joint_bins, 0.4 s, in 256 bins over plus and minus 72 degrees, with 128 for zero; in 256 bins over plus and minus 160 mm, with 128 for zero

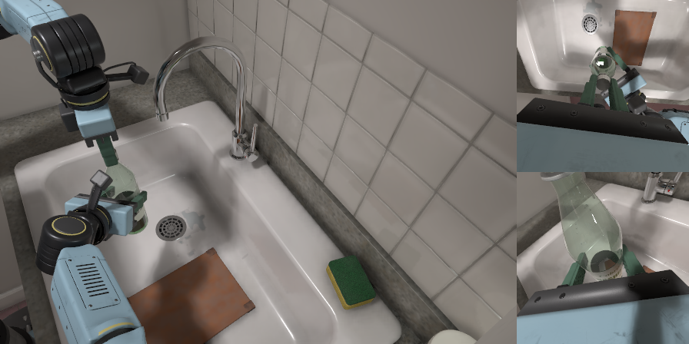R joints 85 38 -105 132 -163 48 -105, 408 9 100, 57 64 -52, 76 -66 1, 58. L joints 105 15 -84 94 -75 97 -106, 404 8 228, 0 -1 -100, -12 -99 1, 23. Torso joints 326. Camera 365 -490 709, 39 52 -76, 84 -53 7

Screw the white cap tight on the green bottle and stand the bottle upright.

128 128 128 128 128 128 128 121 128 128 128 127 128 128 128 97 128
